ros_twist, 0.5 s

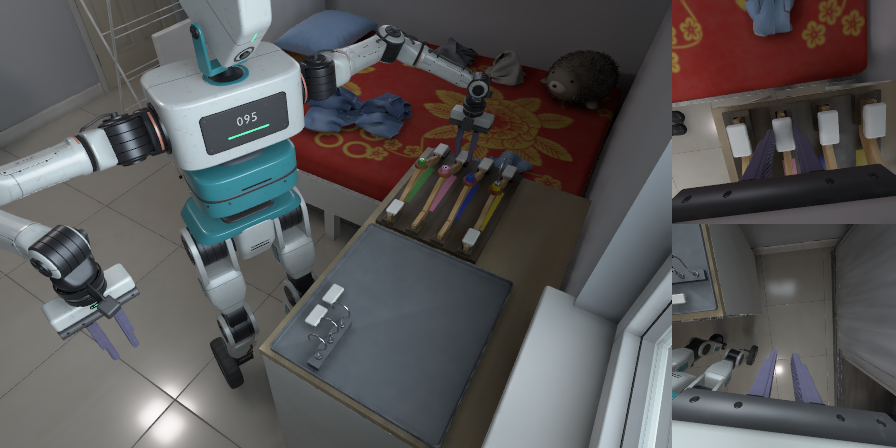R 397 -404 1028, 0 0 -100, 17 -99 0, 26. L 154 737 836, 0 0 -100, 91 41 0, 33. Base. Camera 988 -308 1772, -60 38 -70, 55 84 -2

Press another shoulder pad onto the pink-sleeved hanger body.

right_twist: {linear: {x: 0.000, y: 0.000, z: 0.000}, angular: {x: 0.00, y: 0.00, z: 0.00}}
right_gripper: {position: 0.026}
left_twist: {linear: {x: 0.000, y: 0.001, z: -0.024}, angular: {x: 0.00, y: 0.00, z: 0.00}}
left_gripper: {position: 0.000}
cmd_vel: {linear: {x: 0.000, y: 0.000}, angular: {z: 0.000}}
